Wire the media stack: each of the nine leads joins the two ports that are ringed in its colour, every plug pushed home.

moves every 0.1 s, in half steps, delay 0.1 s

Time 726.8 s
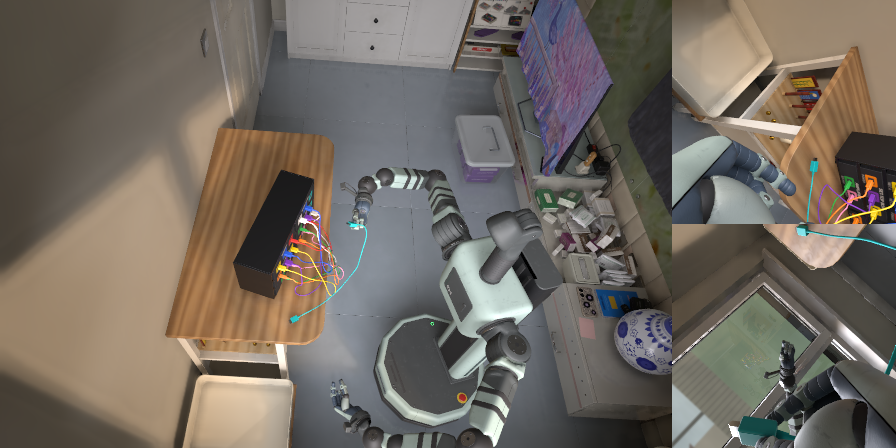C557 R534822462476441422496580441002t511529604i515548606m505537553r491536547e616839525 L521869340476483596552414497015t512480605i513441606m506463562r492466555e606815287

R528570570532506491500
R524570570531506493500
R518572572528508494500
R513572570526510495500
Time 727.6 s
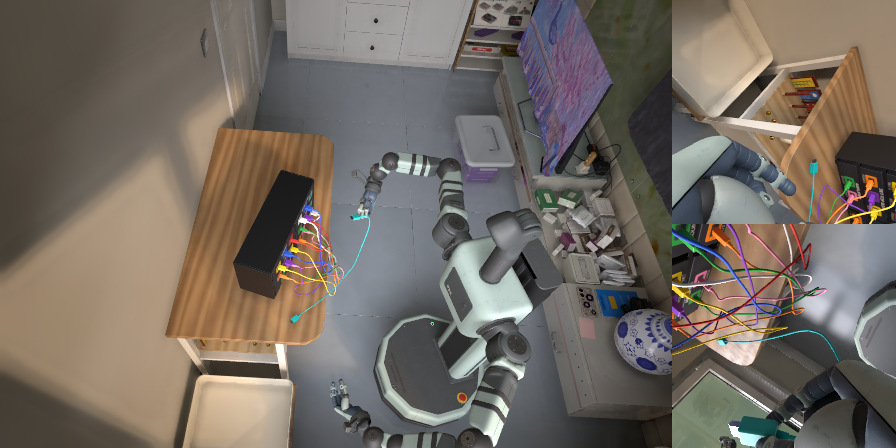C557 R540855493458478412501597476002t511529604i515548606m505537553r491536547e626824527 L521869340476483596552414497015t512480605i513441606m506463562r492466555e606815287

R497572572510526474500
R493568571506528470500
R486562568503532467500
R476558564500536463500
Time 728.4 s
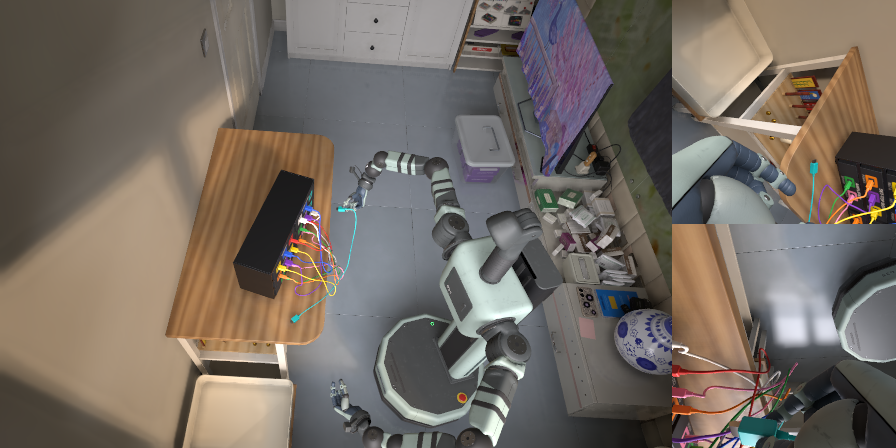C557 R528883522419509441531591471002t511529604i515548606m505537553r491536547e615825528 L521869340476483596552414498015t512480605i513441606m506463562r492466555e606815287

R431514506509520506500
R434506497511514511500
R447502494513510512500
R460498492511508511500
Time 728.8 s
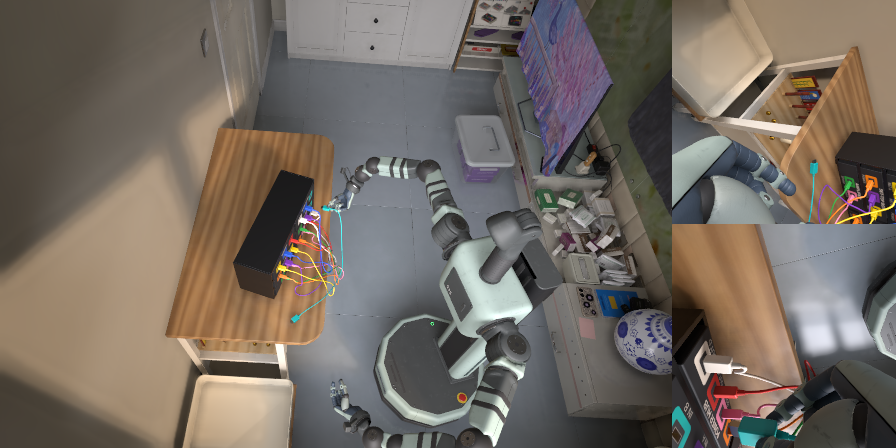C557 R511886523411508454522594474002t511529604i515548606m505537553r491536547e607828527 L521869340476483596552414497015t512480605i513441606m506463562r492466555e606815287

R474498494508504507500
R484498496505502504500
hold
R501498498
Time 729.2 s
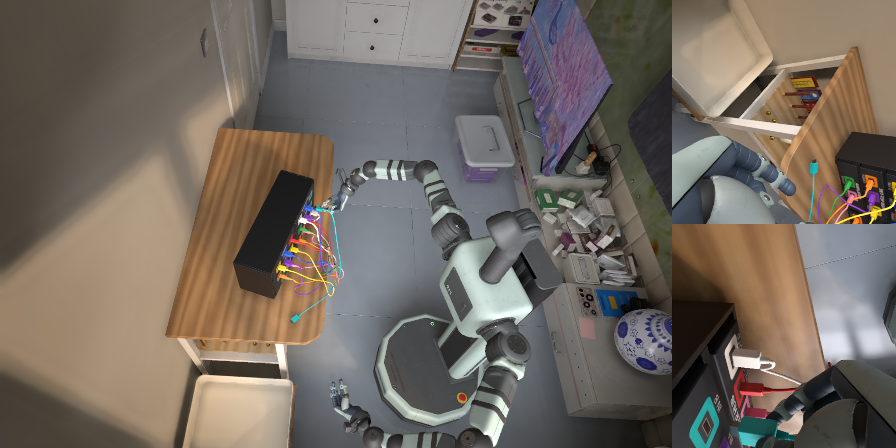C557 R507886522410506457518596477002t511529604i515548606m505537553r491536547e606828527 L521869340476483596552414497015t512480605i513441606m506463562r492466555e606815287

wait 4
R501498496
hold
R501496496
R503496497
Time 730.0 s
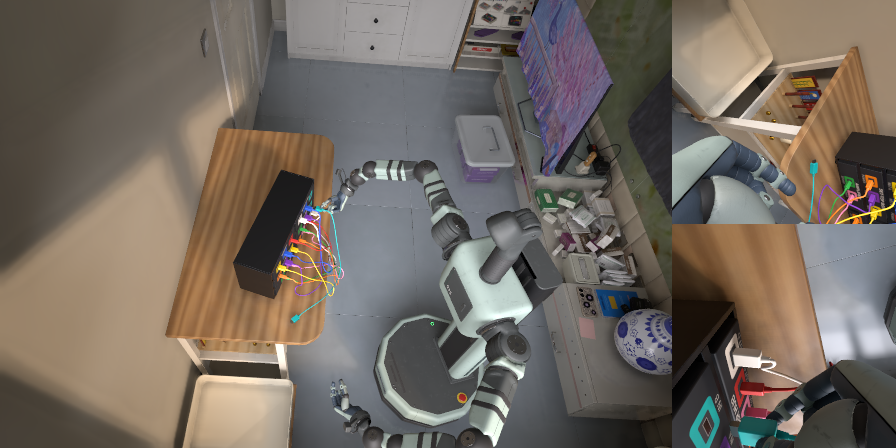C557 R507887522410507457518596477002t511529604i515548606m505537553r491536547e606828527 L521869340476483596552414497015t512480605i513441606m506463562r492466555e606815287

hold
hold
R497496501502500501500
R491496505504498500500
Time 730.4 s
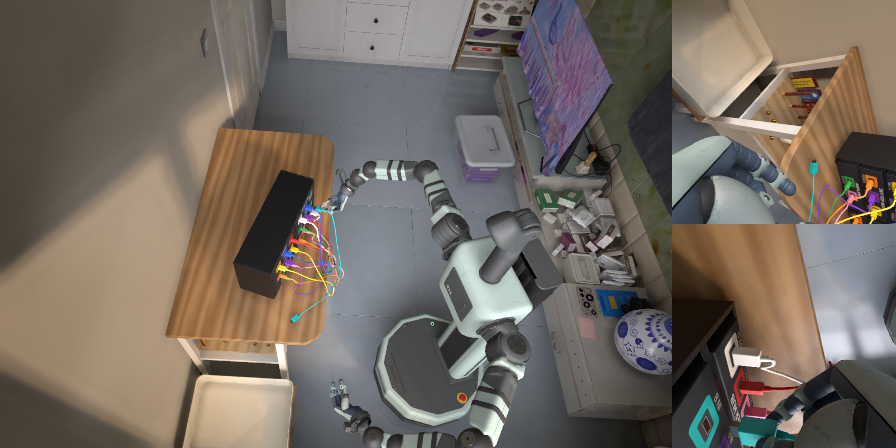C557 R507886522410507457518596477002t511529604i515548606m505537553r491536547e605828527 L521869340476483596552414497015t512480605i513441606m506463562r492466555e606815287

R489496506
R491498507503498499500
R491496505
R493496501
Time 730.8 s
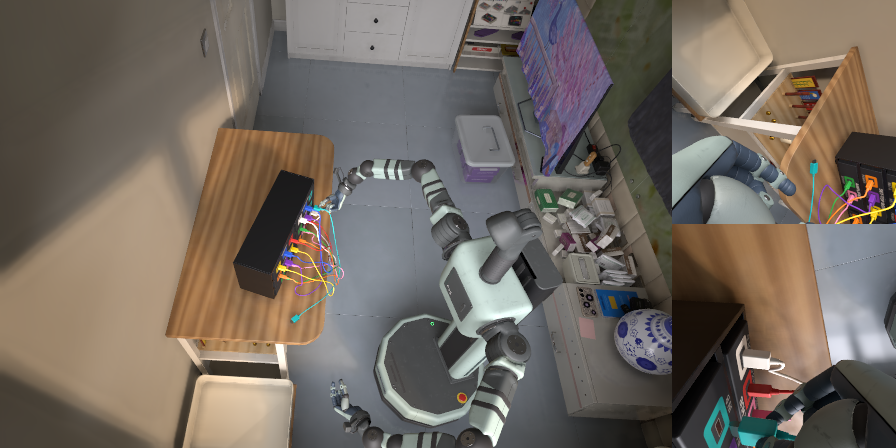C557 R504886524411508455519596480002t511529604i515548606m505537553r491536547e602826526 L521869340476483596552414497015t512480605i513441606m506463562r492466555e606815287

R496496500
R499498502
R500498500
R498496499
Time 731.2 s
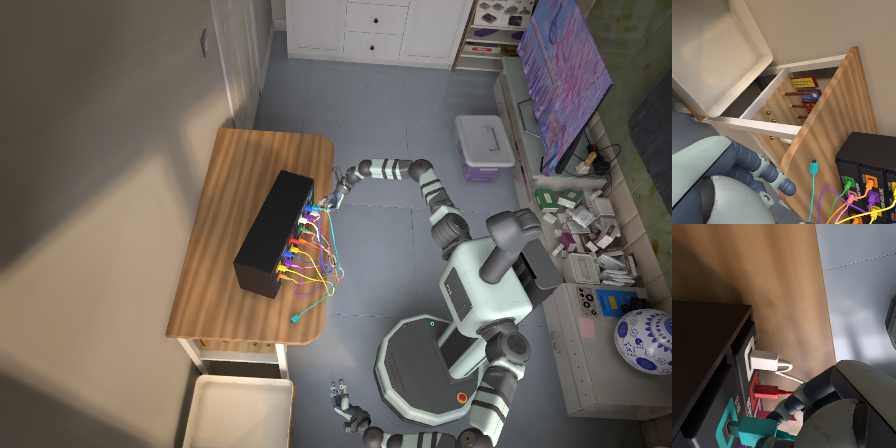C557 R503886524411508455519596480002t511529604i515548606m505537553r491536547e600826526 L521869340476483596552414497015t512480605i513441606m506463562r492466555e606815287

hold
R500496500
R500498500
R498500499
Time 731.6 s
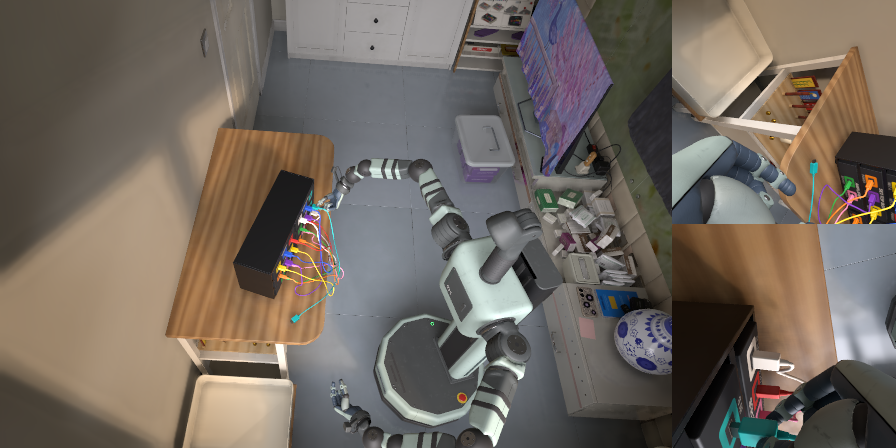C557 R503886524411508455519596480002t511529604i515548606m505537553r491536547e600826526 L521869340476483596552414497015t512480605i513441606m506463562r492466555e606815287

R498498499
R498494499
R496494500
R493494501
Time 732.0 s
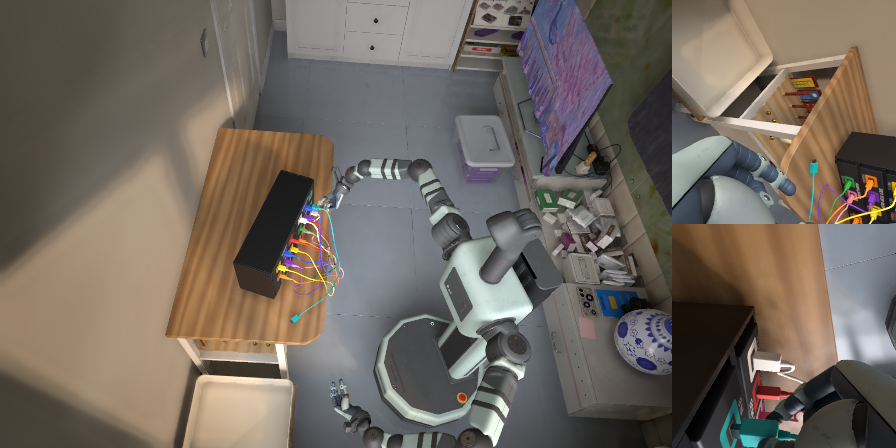C557 R502886524411508455519596480001t510529604i515548606m505537553r491536547e599826526 L521869340476483596552414497015t512480605i513441606m506463562r492466555e606815287

hold
hold
hold
R499494497
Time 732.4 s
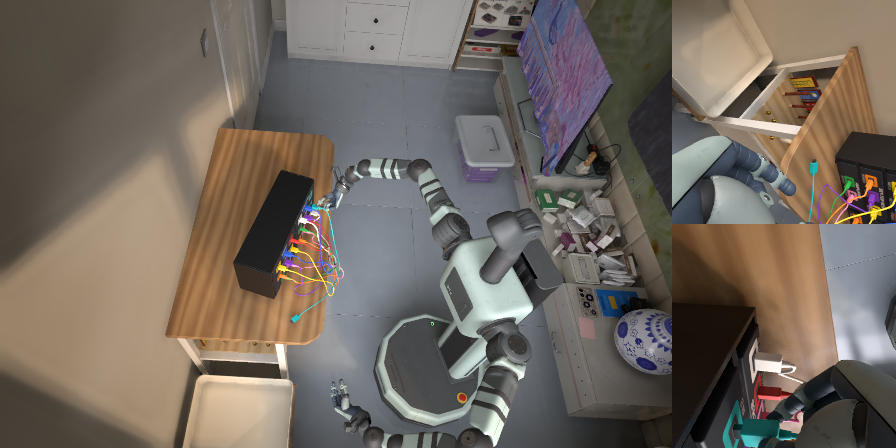C557 R502886525411509455519596480001t509530603i515549606m505537553r491536547e599825526 L522869340476483596552414497015t512480605i513441606m506463562r492466555e606815287

hold
R499492497504500501500
R499492497506500500500
R497494497497500501500
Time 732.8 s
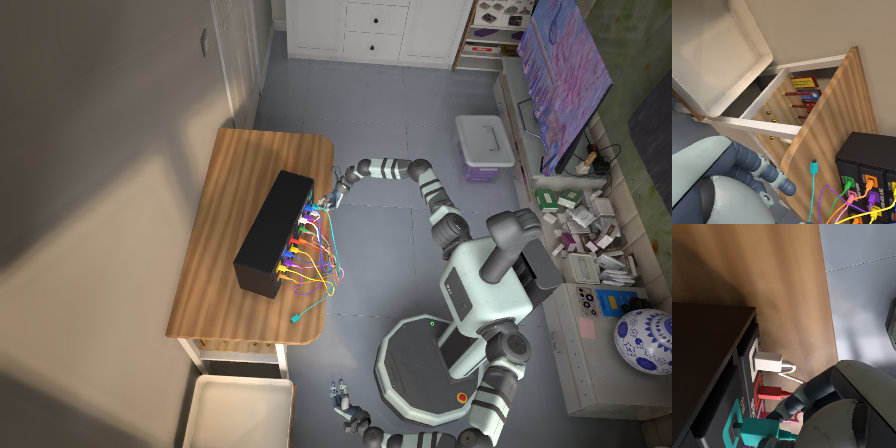C557 R502886525411509456519596481001t510529604i515549606m505537553r491536547e599826526 L521869340476483596552414497015t512480605i513441606m506463562r492466555e606815287

R496496499490500504500
R496498499494500504500
R496498499504500501500
hold
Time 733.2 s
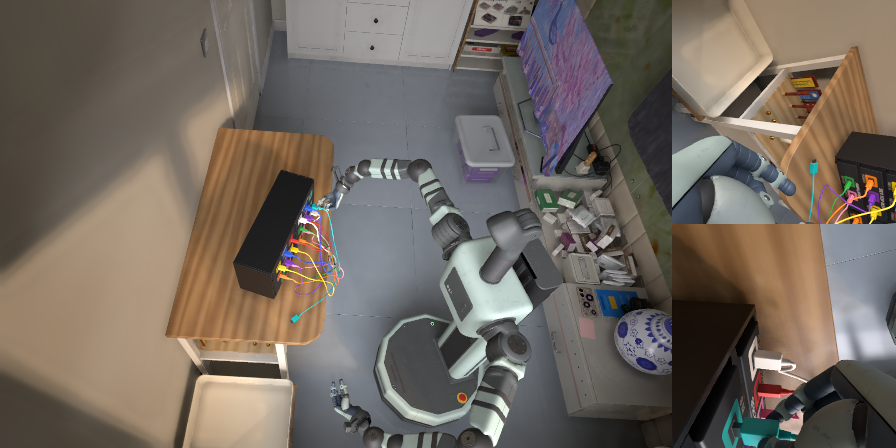C557 R502886525411507455519596479001t510529603i515549606m505537553r491536547e599826526 L521869340476483596552414497015t512480605i513441606m506463562r492466555e606815287

R496494499
R494494500
hold
hold
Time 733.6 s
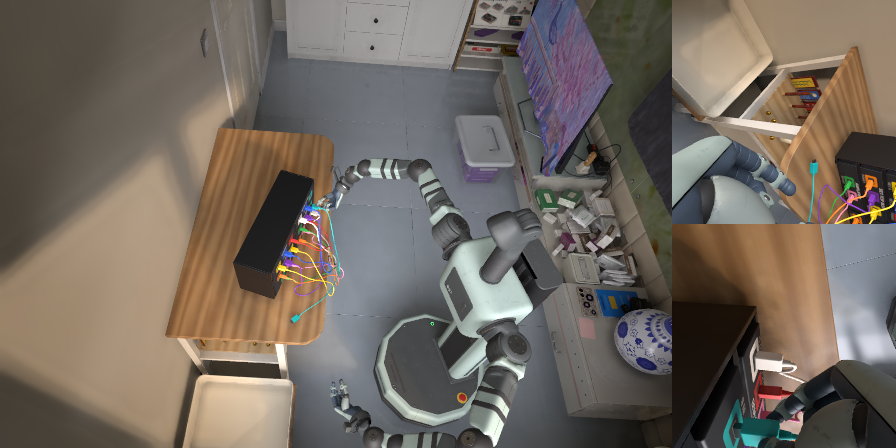C557 R502886525411508455519596479001t509530603i515549606m505537553r491536547e599826526 L521869340476483596552414497015t512480605i513441606m506463562r492466555e606815287

R492492499t505516494i502481491
R487492499t506525489i504472485m500500501
R485492500t507527487i505470483
R482490501t507527487
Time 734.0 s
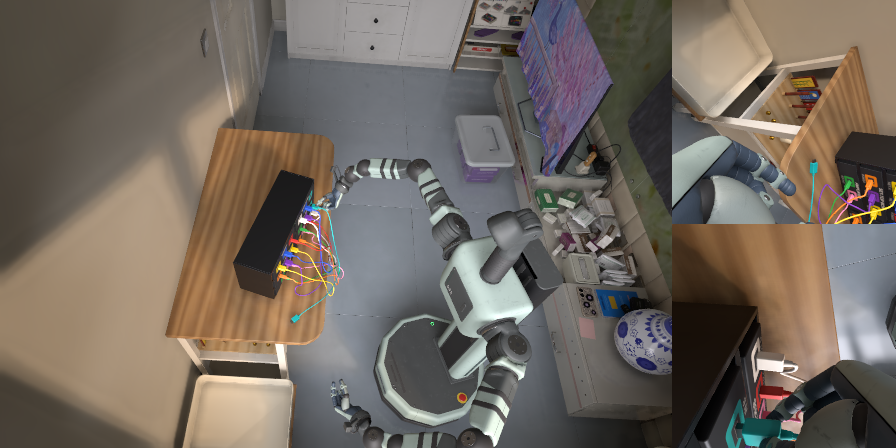C557 R502886525411508455519596479000t508531603i515549606m505537553r491536547e598825526 L522869340476483596552414497015t512480605i513441606m506463562r492466555e606815287

hold
R486490498501500503500m500500499
hold
hold
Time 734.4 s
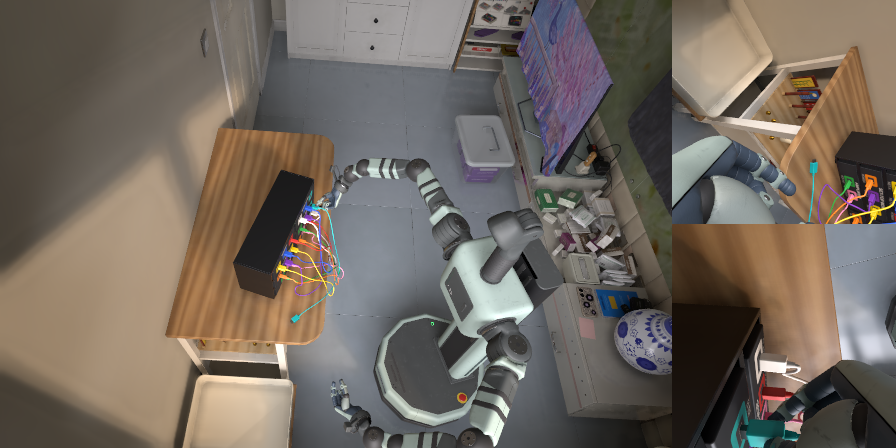C557 R501886525411509455520596479000t506532602i513549606m505537553r491536547e597825525 L522869340476483596552414497015t512480605i513441606m506463562r492466555e606815287

R483490495499500504500
R479490494496500505500
R479488494
hold
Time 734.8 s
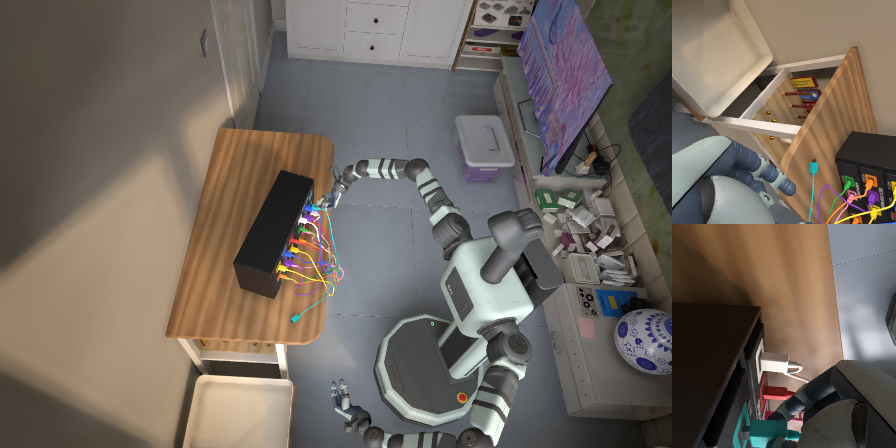C557 R500886525411508455520595477000t504533602i513549606m505537552r491536547e595824525 L522869340476483596552414497015t512480605i513441606m506463562r492466555e606815287

R482486497500500504500
R485484500
R486482503
R486482503
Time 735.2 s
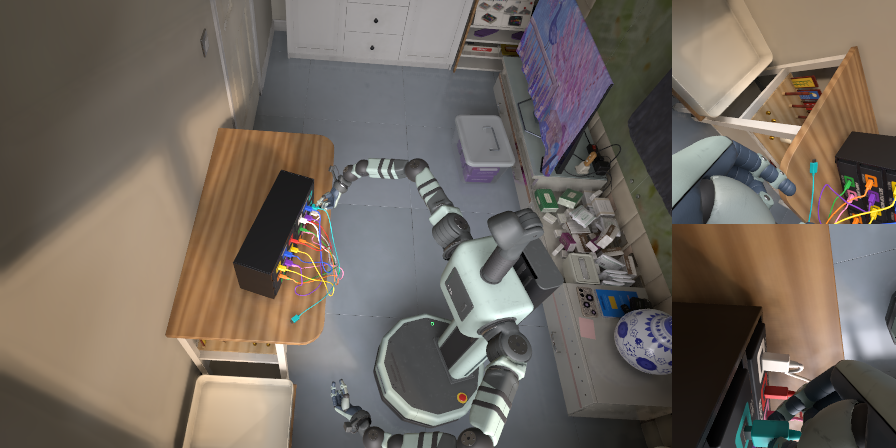C557 R500886526411507455520595477000t504534601i513550606m505537552r491536547e595824525 L522869340476483596552414497015t512480605i513441606m506463562r492466555e606815287

hold
hold
R485488494
R486490492
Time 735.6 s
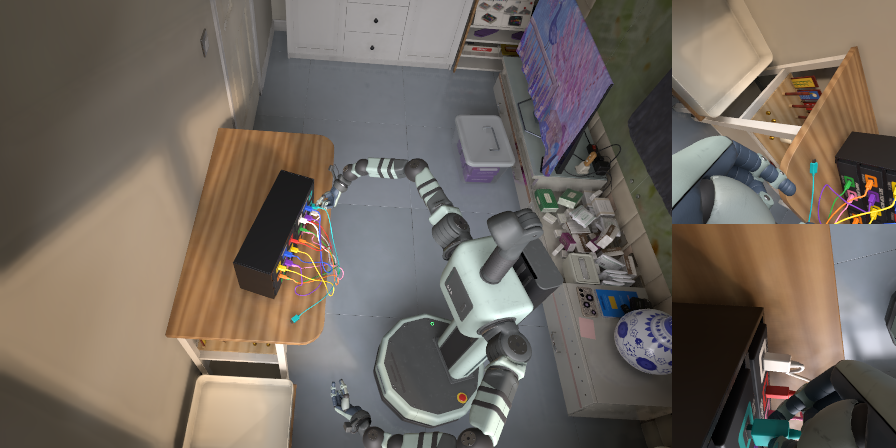C557 R500886526411507455520595477000t504534601i513551606m505537552r491536547e595824525 L522869340476483596552414497015t512480605i513441606m506463562r492466555e606815287

R485488494
R485488494
hold
hold
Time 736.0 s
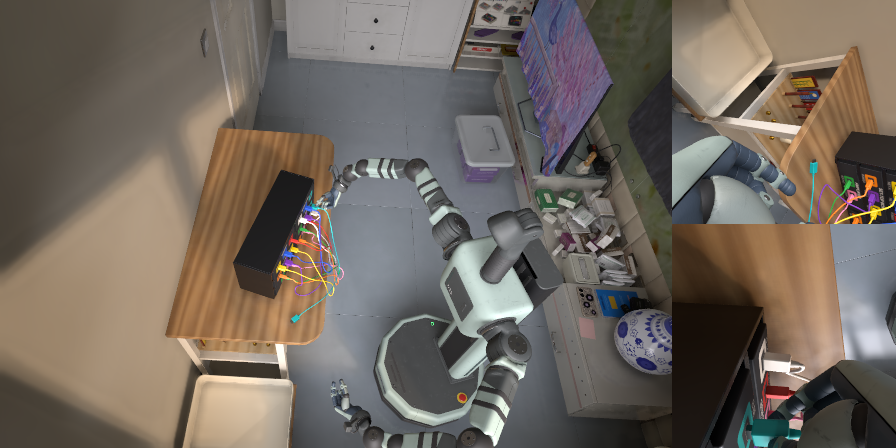C557 R500886526411507455519595477000t504534601i513551606m505537552r491536547e595824525 L522869340476483596552414497015t512480605i513441606m506463562r492466555e606815287

R494490493t511521491i506469484
R499494493t510518493i505472487
R501496492t510516495i505475489
R503496493t510515495i504477490
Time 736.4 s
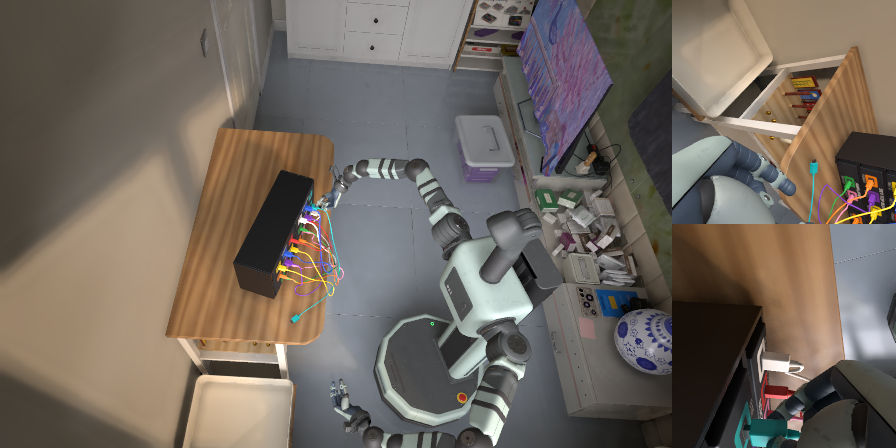C557 R500886525411507455519596477000t505533602i514550606m505537552r491536547e596825525 L521869340476483596552414497015t512480605i513441606m506463562r492466555e606815287

Rt509514495i503479491
Rt509515495i504480492
Rt508515495i503481492
Rt508514496
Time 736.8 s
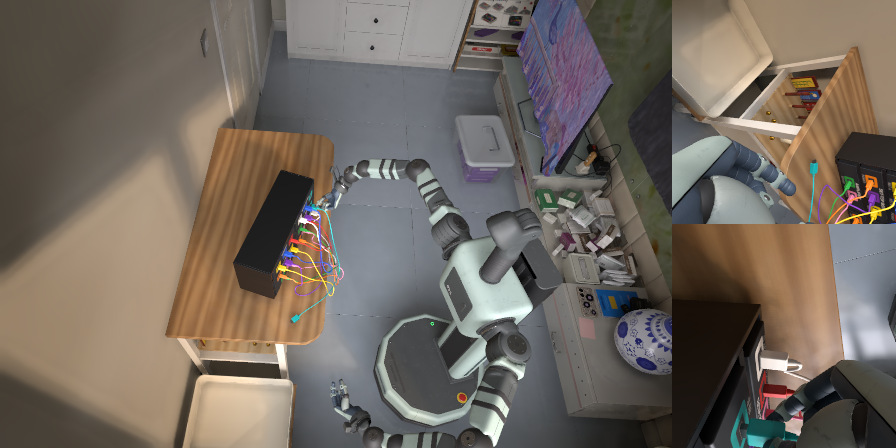C557 R501886525411506455518596477000t506531603i513549606m505537552r491536547e597825525 L521869340476483596552414497015t512480605i513441606m506463562r492466555e606815287

Rt508514496i503482493
Rt507513496
Rt506512496
hold
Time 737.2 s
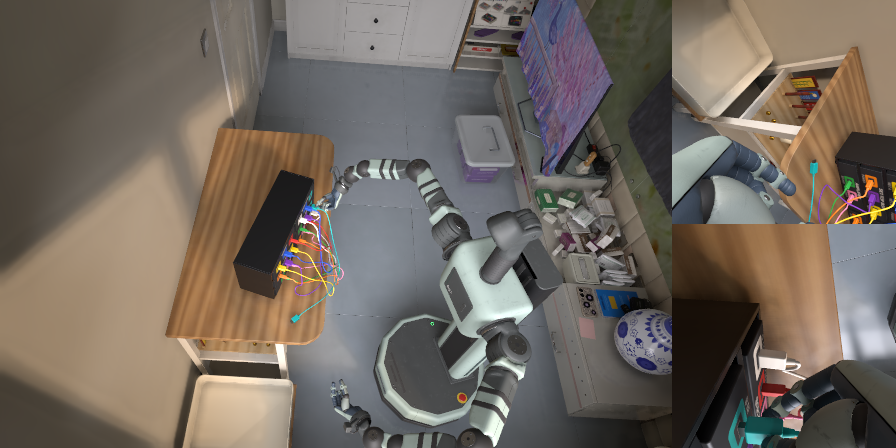C557 R501886525411506455518596477000t508532603i519549607m505537552r491536547e597825525 L521869340476483596552414497015t512480605i513441606m506463562r492466555e606815287

R500496500
R503496499
R505498498
R510498496
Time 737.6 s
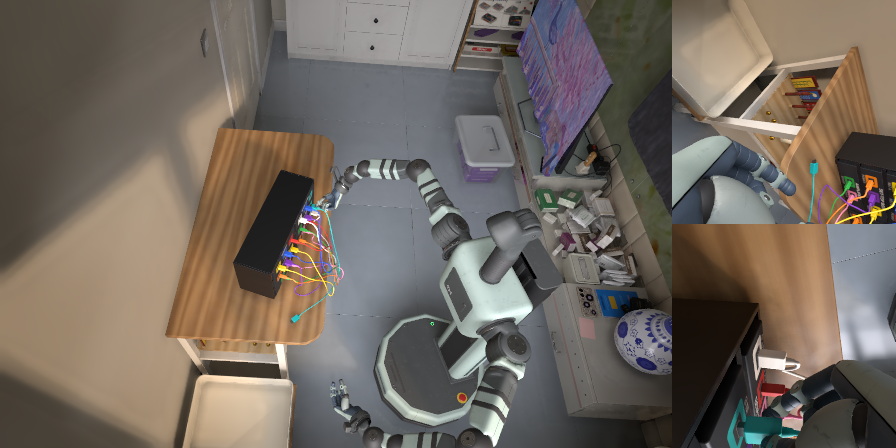C557 R501886524411506455518596477000t509532603i519549607m505537552r491536547e598826526 L521869340476483596552414497015t512480605i513441606m506463562r492466555e606815287

R515498495
R517498494
R517498496
Rt508512496i497483492
